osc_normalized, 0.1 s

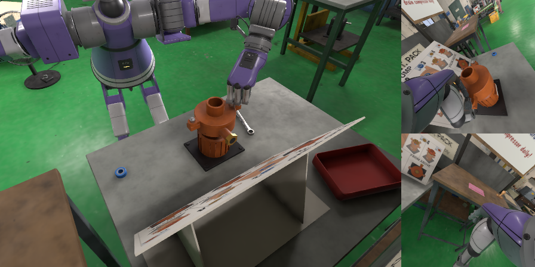R 420 -434 217, 0 0 -100, 100 0 0, 96, tips 15 -12 123, 21 106 124, 4 106 125, -13 107 122. L 511 237 142, 0 1 -100, -63 77 0, 3, tips 18 -33 106, 18 -59 108, 7 -43 74, -10 -40 66. Base. Camera 959 -34 550, -66 24 -71, 36 93 -2

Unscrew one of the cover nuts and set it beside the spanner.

[0.000, 0.000, 0.000, 0.000, 0.000, 0.000, -1.00, 0.000, 0.000, 0.000, 0.000, 0.000, 0.000, 0.000, 0.000, 0.000, 0.000, 0.000, 0.000, 0.002, 0.005, -0.002, 0.000, -0.011, 0.155, 1.00, 0.000, 0.000, 0.000, 0.001, 0.006, -0.001, 0.000, 0.000, 0.000, 0.000, 0.000, 0.000, 0.000, 0.000, 0.000]
